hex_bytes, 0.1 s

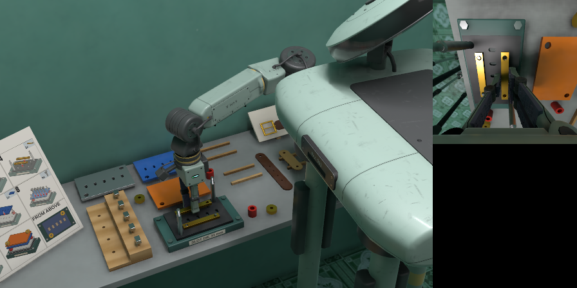R -105 935 1091, 1 100 0, -41 1 91, 13. Base. Camera 1774, -3 57 82, 100 5 0

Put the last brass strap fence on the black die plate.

7EE801800800800800F24800800800
